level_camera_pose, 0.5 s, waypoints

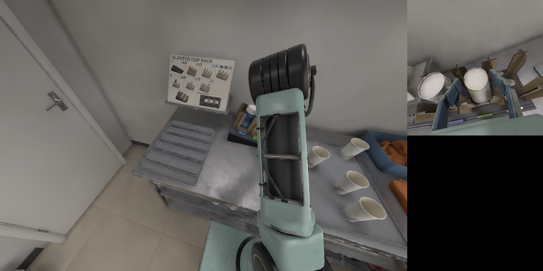R 379 513 638, 10 67 74, 95 16 -28, 83. Base. Head 17 47. Camera 1570, 0 73 68, 100 0 0
R595628410510567574595516472083 B500500500 E500500

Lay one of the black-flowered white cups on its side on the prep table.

R599616407510566574593521469083
